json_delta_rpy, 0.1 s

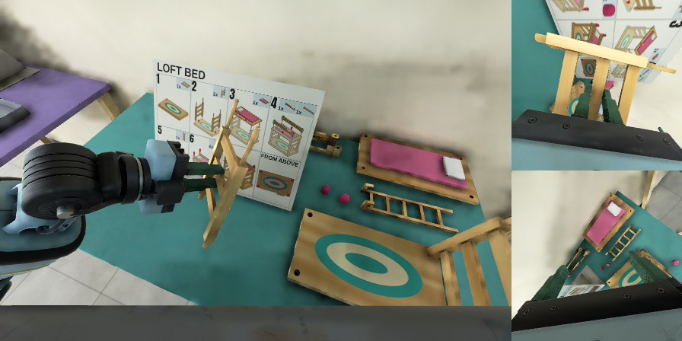R 424 -365 409, 46 -12 -88, -78 -53 -34, 110. L 428 79 184, 43 -72 -55, 39 -40 83, 21. Base. Head 0 53. Camera 201 0 505, 60 0 -80, 0 -100 0

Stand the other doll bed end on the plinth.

{"left": {"position": {"x": -4.8, "y": -22.1, "z": 3.8}, "rotation": {"roll": -2.5, "pitch": -1.9, "yaw": -1.2}, "grip": 0.00}}
